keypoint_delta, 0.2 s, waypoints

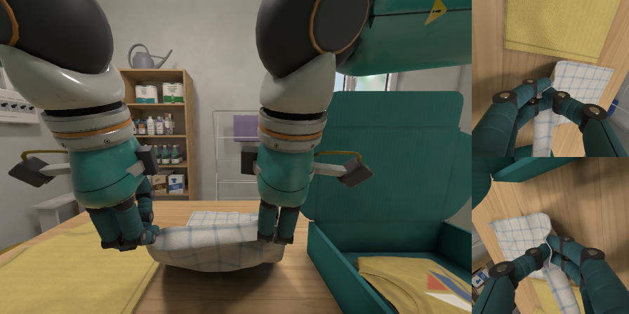R 53 141 219, 1 92 40, -18 39 -90, 0, tips 0 -6 145, 12 2 147, -12 3 147. L -133 140 212, -1 92 38, -17 -38 91, 0, tips 0 -1 142, 12 -7 149, -12 -1 142. Base. Head 0 9. Camera 278, 0 15 99, 100 0 0

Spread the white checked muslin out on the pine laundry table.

R500513488501506489502504488t500521488i500483491m500482491 L500514487500504490500502489t500476483i500529482m500513493 E500500
